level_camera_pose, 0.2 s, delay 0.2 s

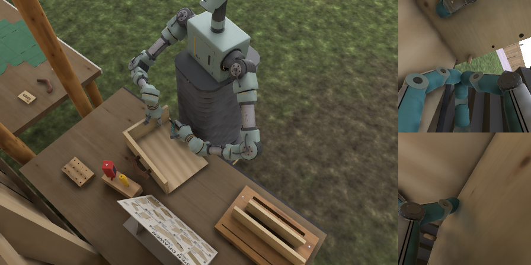R -213 1333 872, 1 100 -2, -63 2 78, 8, tips 0 -15 145, 4 9 140, -5 9 141. L -114 1341 872, -59 23 78, -15 -97 18, 1, tips 0 3 140, 7 -9 143, -7 -9 143. Base. Camera 2141, 2 86 52, 100 -2 0
R447833468501600498437502578008t500500500i500500500m500500500 L471835468441523578485403518001t500500500i500500500m500500500 B500500500

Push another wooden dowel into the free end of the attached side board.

R447836468500600500438500578045t500540466i467474458m534474457 L473834466441523578485403518000t500498500i499500499m503502499
